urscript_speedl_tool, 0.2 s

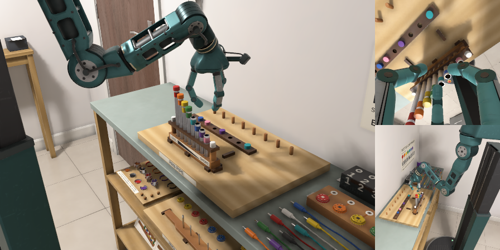R 44 386 932, 0 100 0, -61 0 -79, 39, tips 0 -28 152, 24 14 152, -24 14 153. Base. Camera 573, -2 44 90, 100 5 0

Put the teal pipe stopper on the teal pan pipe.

speedl(in_tool([0.139, -0.120, 0.137, 0.00, -0.02, 0.53]), a=5)
rq_move(187)
set_thumb([0.000, 0.000, 0.000])
set_index([-0.001, 0.000, 0.005])
set_middle([0.000, 0.000, 0.000])
set_base([0.000, 0.000, 0.00])
